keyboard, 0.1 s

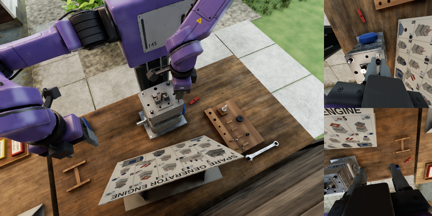R -232 414 103, 0 100 0, -91 0 -42, 60. L 42 485 306, -1 100 -1, 5 -1 -100, 12. Base. Camera 1539, -3 89 46, 100 4 0

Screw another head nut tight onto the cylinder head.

L> f4 s1 x4
